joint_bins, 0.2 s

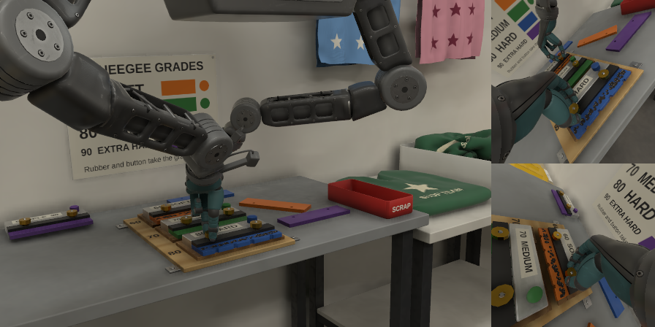R joints -14 28 -46 115 0 -49 13, 280 -35 902, 0 -1 -100, 75 66 0, 18, tips 15 30 124, 23 62 125, 6 63 124, -10 40 63. L joints -44 41 -55 123 -54 -47 65, 57 85 901, 0 0 -100, -91 42 0, 25, tips 14 -28 124, 24 -68 125, 6 -67 126, -10 -43 55. Torso joints 576. Base. Camera -773 578 1236, 80 -56 -21, -58 -82 -3

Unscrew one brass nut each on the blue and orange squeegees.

177 153 93 119 210 138 55 7 128 129 127 128 127 127 128 127 128 128 128 127 168 156 104 135 190 155 55 73 129 129 128 128 128 128 128 127 128 128 128 131 128 128 128 128
